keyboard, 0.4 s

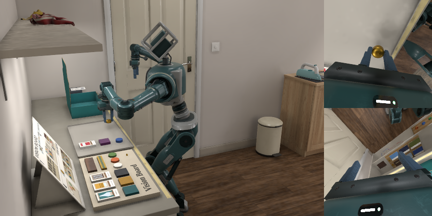R -209 564 2418, 0 100 0, -7 0 -100, 110. L -340 702 1825, -1 100 0, 90 1 44, 33. Base. Camera 767, -1 33 95, 100 2 0

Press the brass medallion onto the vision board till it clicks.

L> d35 r4 s94 e1 x10
